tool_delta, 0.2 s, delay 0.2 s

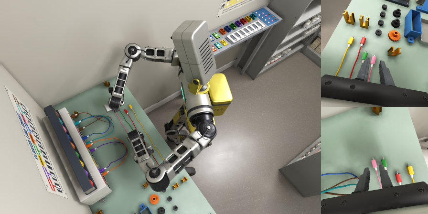R -241 1207 658, -22 90 37, 85 0 52, 25. L -4 1206 290, 38 76 -52, -81 0 -59, 25. Base. Camera 1277, 4 88 48, 100 -5 0

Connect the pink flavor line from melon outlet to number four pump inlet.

R497499509502500497500 L497500511498499501500 B500500500
